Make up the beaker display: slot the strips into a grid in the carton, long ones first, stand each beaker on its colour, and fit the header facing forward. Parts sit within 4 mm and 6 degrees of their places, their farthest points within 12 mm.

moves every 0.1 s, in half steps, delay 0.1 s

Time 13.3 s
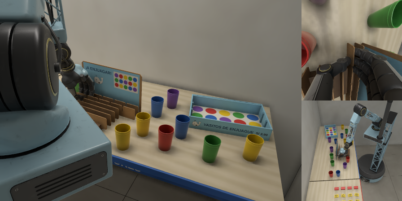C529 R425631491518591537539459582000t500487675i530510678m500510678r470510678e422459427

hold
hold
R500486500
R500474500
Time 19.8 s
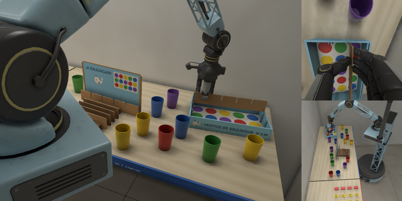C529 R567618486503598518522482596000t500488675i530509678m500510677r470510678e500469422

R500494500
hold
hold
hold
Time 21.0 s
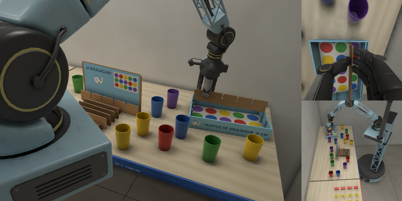C529 R567616486498598518524482596000t500488675i530509678m500510678r470510678e503469420

R501504502e494504508
R501508502e495506509
R500510500e498508507
R500510500e501506502
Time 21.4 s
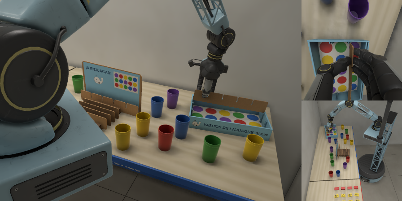C529 R567617486498598518524483596000t500488675i530509678m500510678r470510678e502469421

R499510498500500497500e500504503
R497512500499500496500
R497512500499500496500
R497514500
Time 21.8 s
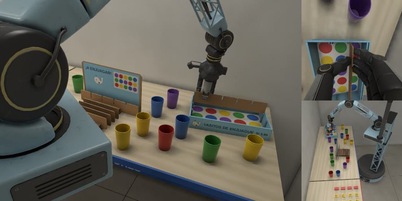C529 R567620486500598518523482596000t500488675i530509678m500510678r470510678e502471422

R499514498500500497500
R499514498
R497508500499500498500
hold
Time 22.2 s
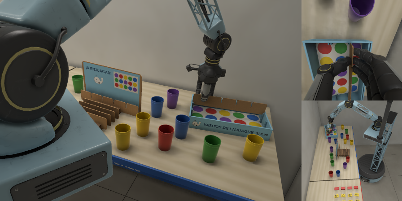C529 R567622486502598518523482596000t500488675i530509678m500510678r470510678e502472423

R500500500
hold
hold
R500510500
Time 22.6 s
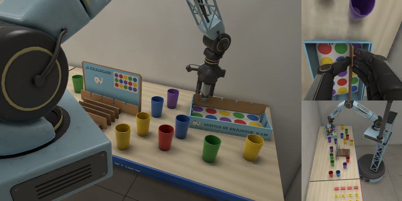C529 R567622486502598517523483596000t500488675i530509678m500510678r470510678e502472423

R500522500
R500532500
R500534500
R500530500
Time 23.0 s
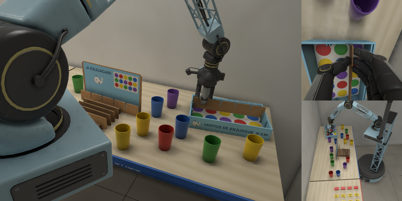C529 R567628486502598517523483596000t500488675i530509678m500510678r470510678e503475425

R500526500
R500520500
R500516500
hold
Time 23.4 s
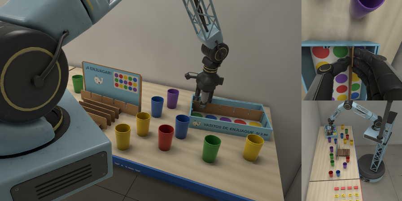C529 R567632486502598517523483596000t500488675i530509678m500510678r470510678e505478425

hold
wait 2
Rt500505498i500497499m500498500r500497499
Rt500499500i500499500m500499500r500499500
Ri500501500m500501500r500501500
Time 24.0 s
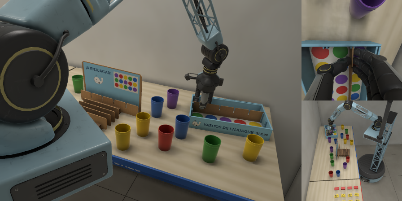C529 R567632486502598517523483596000t500487675i530509678m500510678r470510678e505479425

hold
Rt500499500i500502500m500502500r500501500
Rr500502500
Rt500495500i500505500m500505500r500506500
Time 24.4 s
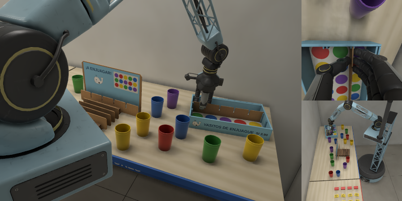C529 R567632486502598517523483596003t500486676i530511678m500512678r470512678e505479425

R500498500t500494500i500507500m500506500r500507500
Rr500505500
Rm500503500
R500492497
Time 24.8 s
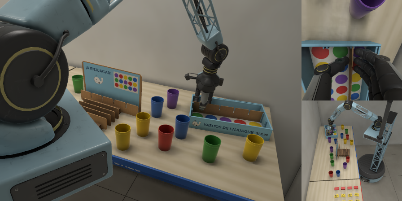C529 R567632486502598517523483596013t500480676i530517678m500517678r470518678e505479425

R500476497
R497456500
R489436506
R470432514499502498500e450456499
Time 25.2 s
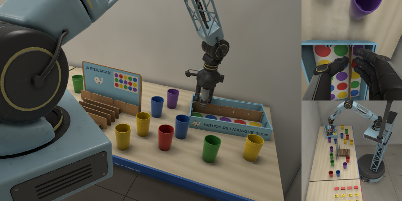C529 R566625486502598518523482596015t500480676i530518678m500518678r470518678e503473424

R439440527499504498500e428456510
R409458538497504497500
R397470545497504497500
R392484544497504497500
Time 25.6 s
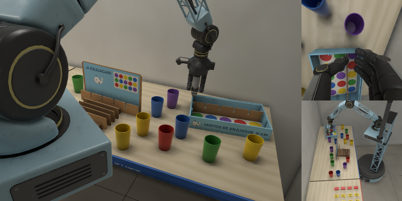C529 R553616491504599517525483595015t500480676i530518678m500518678r470518678e492467425

R393490546497504497500
R390496546
R392496545496504498500e411498524
R391496540e407500522
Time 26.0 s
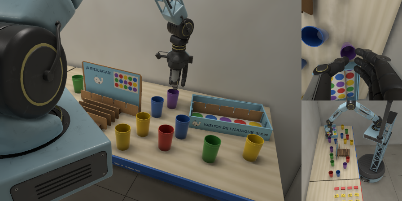C529 R529614502506599515528484595015t500480676i530518678m500518678r470518678e471464430

R389494541499504498500
R390496539499504498500
R391494540497504497500
R390496539
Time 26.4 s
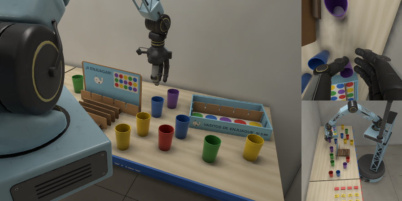C529 R510613508507599514530485594015t500480676i530518678m500518678r470518678e457464433

R388496540499504498500
R390496536499504498500e409514505
R390494536497504497500
R387494536
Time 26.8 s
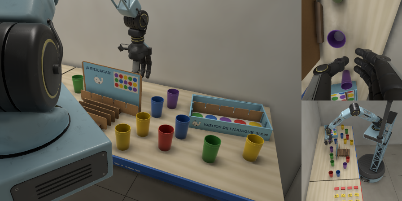C529 R485612517510599512532486594015t500480676i530518678m500518678r470518678e434467435

R388492537499504498500
R390494533499504498500
R387494535497504497500
R387494533e417528493
